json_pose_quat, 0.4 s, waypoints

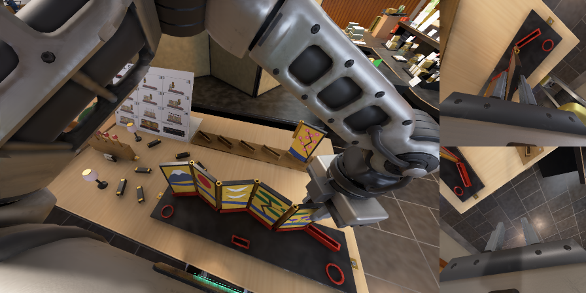R 389 -431 262, 0 0 -100, 94 -35 0, 36. L 283 -143 176, 0 -1 -100, -94 -34 0, 24. Base. Head 16 48. Camera 116 22 505, 64 18 -74, 28 -96 0
{"right": {"position": [0.389, -0.431, 0.262], "rotation": [0.000, 0.821, 0.571, 0.001], "gripper": 0.036}, "left": {"position": [0.283, -0.143, 0.176], "rotation": [0.002, 0.817, -0.577, 0.002], "gripper": 0.024}, "base": [0.000, 0.000, 0.000], "head": [0.279, 0.837]}

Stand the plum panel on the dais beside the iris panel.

{"left": {"position": [0.283, -0.143, 0.183]}}
